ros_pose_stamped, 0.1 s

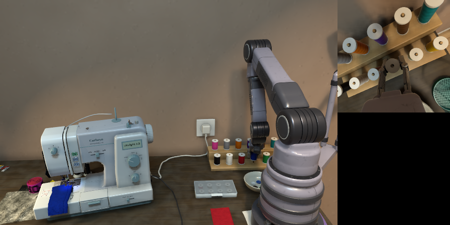R 245 -247 51, 29 -44 -85, -84 -54 0, 25. Camera -229 705 652, 67 -65 -36, -70 -71 -4
pose: {position: {x: 0.2452, y: -0.2469, z: 0.0508}, orientation: {x: 0.844, y: -0.460, z: 0.242, w: 0.131}}
gripper: {position: 0.0249}

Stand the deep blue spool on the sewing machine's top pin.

pose: {position: {x: 0.2455, y: -0.2479, z: 0.0718}, orientation: {x: 0.844, y: -0.460, z: 0.242, w: 0.131}}
gripper: {position: 0.0000}
